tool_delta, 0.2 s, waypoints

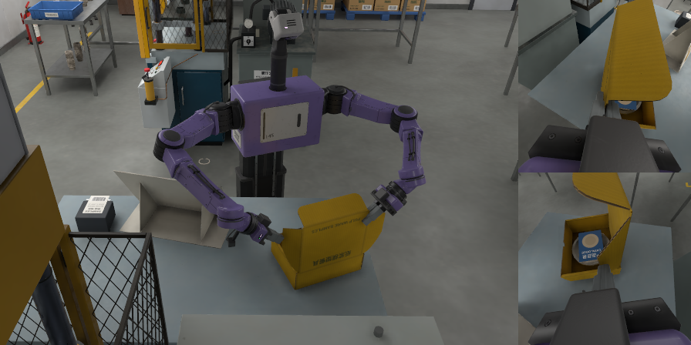R 77 1013 1103, 72 65 25, 37 -6 -93, 0. L 367 985 1169, -71 64 -29, -37 1 93, 7. Base. Camera 2047, 1 56 83, 100 -1 0

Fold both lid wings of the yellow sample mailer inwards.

R514494516501501502500 L501500503500500500493 B500500500
